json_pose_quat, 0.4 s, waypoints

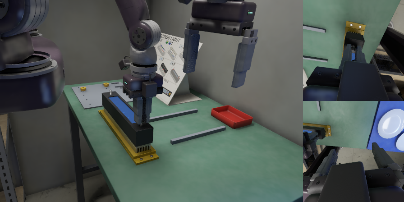R 382 -323 291, 0 1 -100, 30 -95 -1, 94. L 334 -126 111, 0 0 -100, -100 -3 0, 14. Base. Camera 85 -641 405, 44 81 -39, 89 -46 5
{"right": {"position": [0.382, -0.323, 0.291], "rotation": [0.003, -0.988, -0.154, 0.000], "gripper": 0.094}, "left": {"position": [0.334, -0.126, 0.111], "rotation": [0.000, -0.718, 0.696, 0.001], "gripper": 0.014}, "base": [0.000, 0.000, 0.000]}

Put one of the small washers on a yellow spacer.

{"left": {"position": [0.335, -0.126, 0.104], "gripper": 0.000}}
